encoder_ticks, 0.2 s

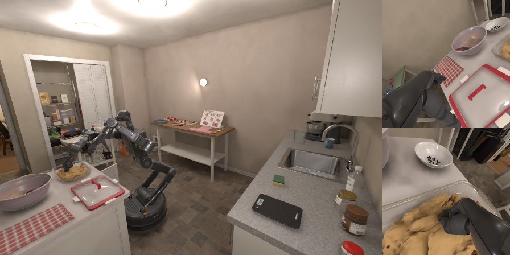R joints 105 23 -97 82 -110 83 -65, 621 -84 29, 0 32 -95, 65 -72 -24, 0, tips 35 64 104, 20 42 63, 5 40 65, -10 38 59, -22 38 54. L joints 142 71 -87 97 92 -97 26, 457 402 318, 0 0 -100, -100 0 0, 96, tips 15 12 123, 21 -106 124, 4 -106 125, -13 -107 122, -28 -104 102. Torso joints 173. Base. Camera 713 1637 763, -65 -71 -25, -73 68 -2
3248,2306,943,2984,798,2997,1308,0,35,64,104,20,42,63,5,40,65,-10,38,59,-22,38,54,3664,2853,1058,3146,3099,941,2343,96,15,12,123,21,-106,124,4,-106,125,-13,-107,122,-28,-104,102,173,0,0,2048

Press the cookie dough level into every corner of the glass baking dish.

3253,2318,951,2979,813,3003,1294,0,32,68,102,21,42,63,5,42,68,-10,38,59,-22,38,54,3664,2855,1058,3146,3100,940,2341,96,15,12,123,21,-106,124,4,-106,125,-13,-107,122,-28,-104,102,173,0,0,2047
